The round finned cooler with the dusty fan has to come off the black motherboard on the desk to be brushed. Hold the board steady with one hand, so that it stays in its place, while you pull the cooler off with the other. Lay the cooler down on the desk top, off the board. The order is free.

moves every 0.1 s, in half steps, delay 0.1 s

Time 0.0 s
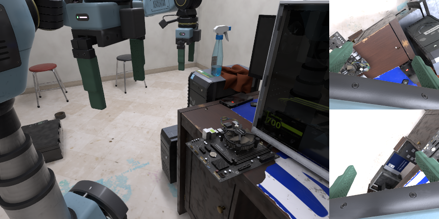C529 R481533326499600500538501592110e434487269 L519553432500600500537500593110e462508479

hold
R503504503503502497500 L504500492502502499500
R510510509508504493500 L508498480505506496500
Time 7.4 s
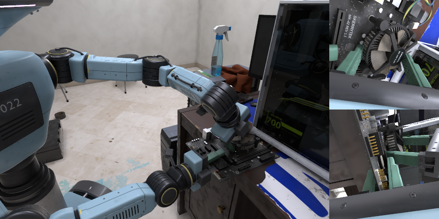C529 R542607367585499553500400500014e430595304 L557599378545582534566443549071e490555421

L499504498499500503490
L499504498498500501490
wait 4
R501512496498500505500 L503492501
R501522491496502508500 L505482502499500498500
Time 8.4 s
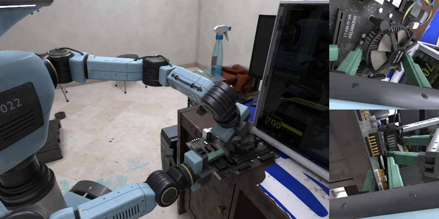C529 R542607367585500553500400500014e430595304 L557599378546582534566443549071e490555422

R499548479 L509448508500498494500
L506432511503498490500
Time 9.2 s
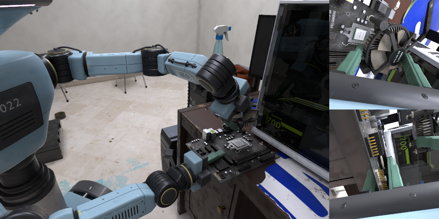C529 R542607366585500553500400500014e430595303 L556580381550578537561438549071e491547424

R501504504 L499500498497502510500
R499504504500500500500
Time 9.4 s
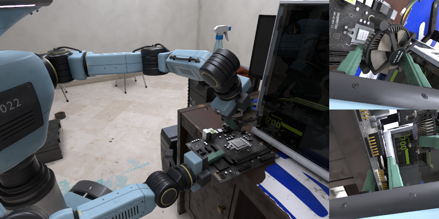C529 R542607367585500553500400500014e430595303 L556580381546582534566443549071e491547424

R499504503500500500500
hold
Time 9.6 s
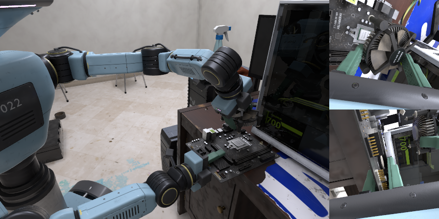C529 R542607367585500553500400500014e430595304 L556580381545583534567444549071e491547423

hold
hold
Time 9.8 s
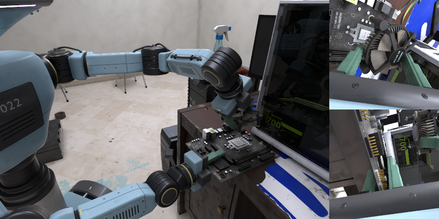C529 R542607367585500553500400500014e430595304 L556580381545583534567444549071e491547423

hold
hold
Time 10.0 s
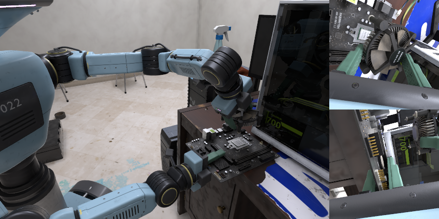C529 R542607367585500553500400500014e430595304 L556580381545583534567444549071e491547423

hold
hold
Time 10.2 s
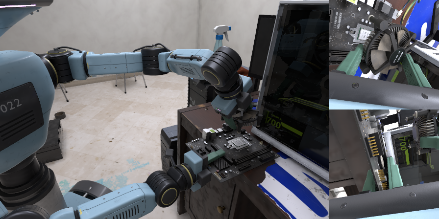C529 R542607367585500553500400500014e430595304 L556580381545583534567444549071e491547423

hold
hold
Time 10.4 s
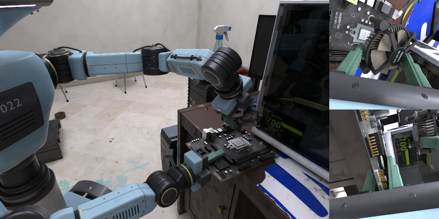C529 R542607367585500553500400500014e430595304 L556580381545583534567444549071e491547423

L499500503
L494500519
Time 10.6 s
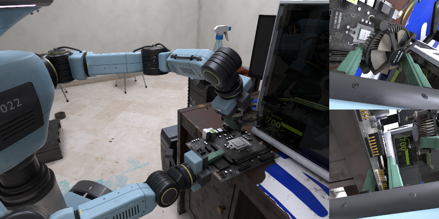C529 R542607367585500553500400500014e430595304 L556580381545583534567444549071e491547423

L488498538
L479500562
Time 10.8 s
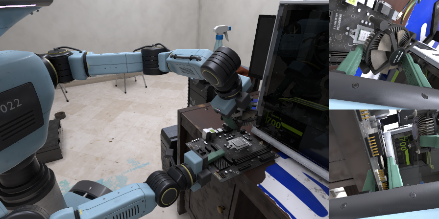C529 R542607367585500553500400500014e430595304 L556580382545583534567444549071e491547425

L472502579
L470508591
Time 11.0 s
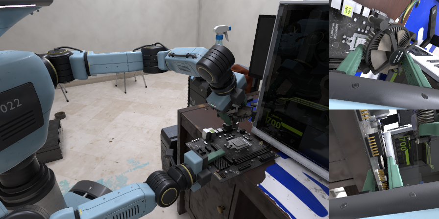C529 R542607367585500553500400500014e430595304 L553580389545583534566444549071e490547432

L470516591
L470532586
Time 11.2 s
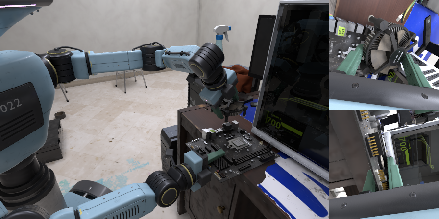C529 R542607367585500553500400500014e430595304 L550581399545583534566444549071e487549443

L473548577
R500504500 L482562553
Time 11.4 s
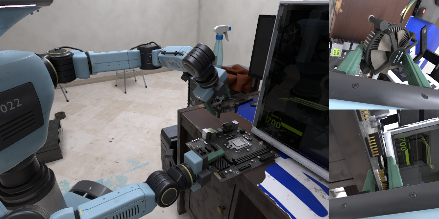C529 R542607367585500553500400500014e430595304 L546584408545583534567444549071e483550452

L490568531
L494556515e488512519
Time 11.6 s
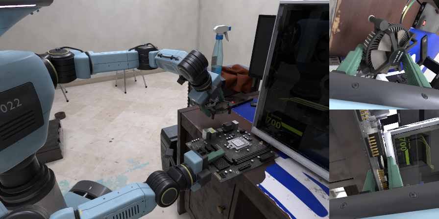C529 R542607367585500553500400500014e430595304 L544590415545583534566444549071e480553458

L498538505
L500520500
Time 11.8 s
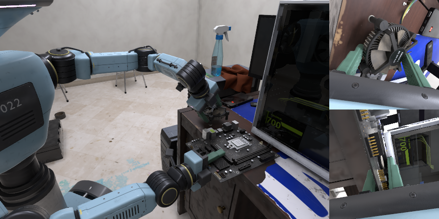C529 R542607367585500553500400500014e430595304 L543597416545583534567444549071e478555460

L500512500
L500504500
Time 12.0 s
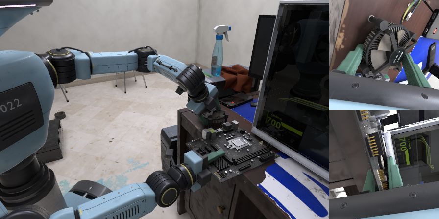C529 R542607367585500553500400500014e430595304 L543600417545583534567444549071e478555460

hold
hold
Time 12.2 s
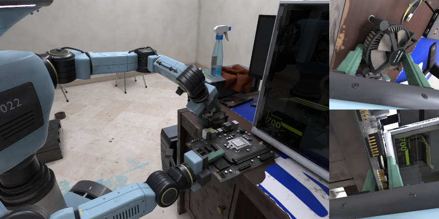C529 R542607367585500553500400500014e430595304 L543600417545583534567444549071e478556460

hold
R500504500500500500526 L503500501500500500514
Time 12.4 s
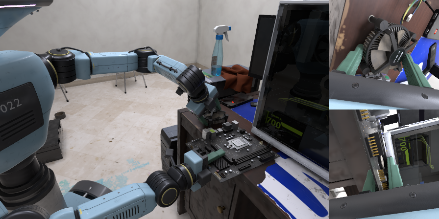C529 R542607367585500553500400500014e430595304 L543600417545583534567444549071e478556460

R497504499500500500530 L503496501
R489504493 L497486497
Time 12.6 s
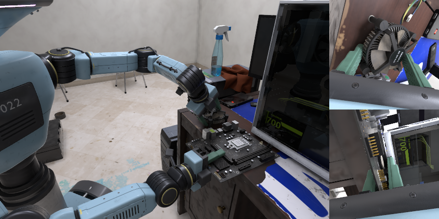C529 R542607367585500553499400500015e430595304 L544600417545583534567444549079e478556460

R478498484500500500522 L488474489
R459498474 L482452485
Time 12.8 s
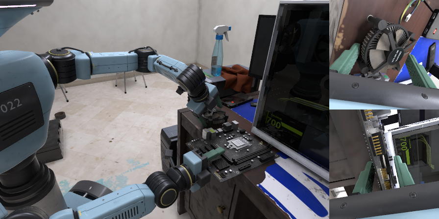C529 R541607367585500553500400500043e429596303 L543599416545583534567444549085e478555460

R443500464500500500510 L477436482500500500509
R434500457e431560458 L478422484
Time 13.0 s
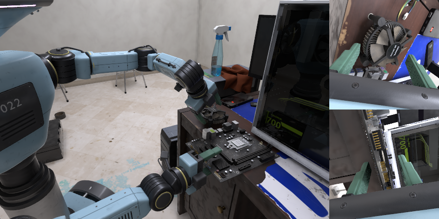C529 R537607364585500553500400500051e425601299 L541594415545583534567444549085e479554460

R432498456500500500506e428554463 L481418488500500500504
R438500460e435544470 L489426493
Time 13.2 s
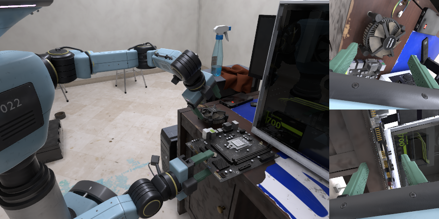C529 R530607359585500553500400500061e418607294 L539586413545583534567444549094e479551459

R448500467502500499503e445530476 L494436496
R463500479e462518481 L497454497
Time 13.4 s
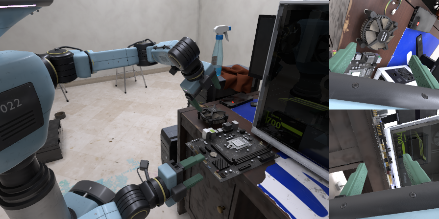C529 R522607355585501553500400500067e410612291 L537577412545583533567444549098e480548459

R476498487 L499470498e501480497
R489502493e489506493 L501488502e500484500
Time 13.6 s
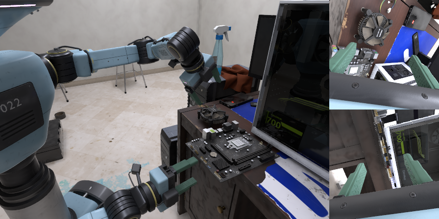C529 R518607352585500553500400500070e406615289 L537571412545583533567444549098e480546458

Re497508499 L501496502500500500503
hold
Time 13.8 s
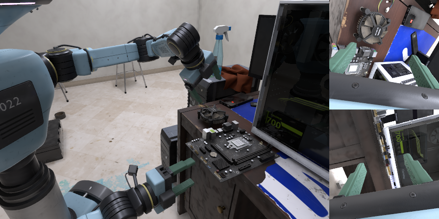C529 R517607351585500553500400500070e404615288 L537570412545583533567444549098e480544458

hold
hold
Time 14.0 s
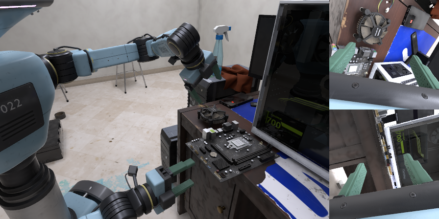C529 R517607351584500553500400500070e404615288 L537570412545583533567444549101e480544458

R500500500
hold
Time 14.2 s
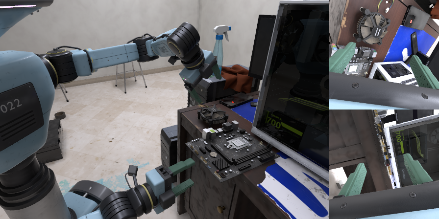C529 R517607351584500553500400500070e404615288 L537570412545583533567444549101e480544458

hold
hold
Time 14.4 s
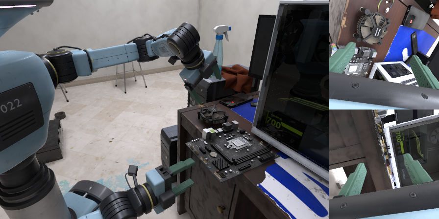C529 R517607351584500554500400500070e404615288 L537570412545583533567444549101e480544458

hold
hold
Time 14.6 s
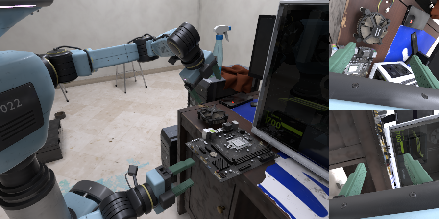C529 R517607351584500553500400500070e404615288 L537570412545583533567444549101e480544458

hold
hold
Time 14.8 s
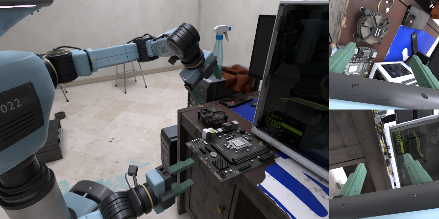C529 R517607351584500553500400500070e404615288 L537570412545583533567444549101e480544458

done
